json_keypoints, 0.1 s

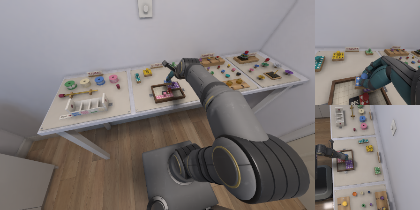R 463 -38 104, 33 41 -85, 76 -65 -2, 12, tips 13 26 104, 18 51 105, 3 50 105. Camera 12 140 475, 60 -15 -79, -25 -97 0
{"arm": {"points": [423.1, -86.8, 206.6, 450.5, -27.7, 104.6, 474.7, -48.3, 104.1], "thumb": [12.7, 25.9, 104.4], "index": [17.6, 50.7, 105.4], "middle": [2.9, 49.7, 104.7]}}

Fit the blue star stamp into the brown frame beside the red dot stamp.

{"arm": {"points": [438.5, -78.5, 189.6, 459.8, -18.3, 87.5, 477.1, -28.3, 87.2], "thumb": [13.7, 34.0, 102.4], "index": [17.1, 44.1, 103.7], "middle": [3.1, 47.6, 103.9]}}
